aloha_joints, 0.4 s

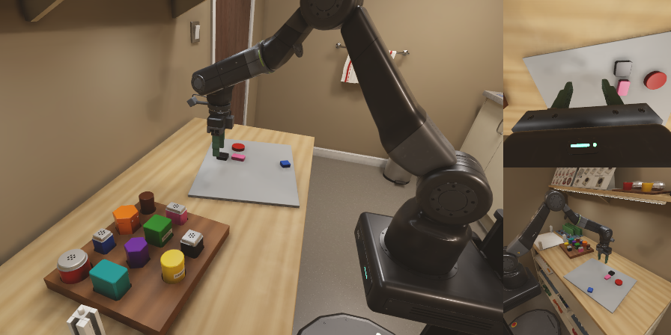R joints 18 52 64 0 64 -21, 620 -247 92, -1 1 -100, 6 -100 -1, 56. Torso joints 499. Camera 384 537 497, 13 -86 -50, -98 -20 8
[0.310, 0.910, 1.123, 0.006, 1.115, -0.373, 0.51, 0.499]

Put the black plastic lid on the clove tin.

[0.429, 1.029, 0.947, 0.003, 1.167, -0.450, 0.51, 0.499]
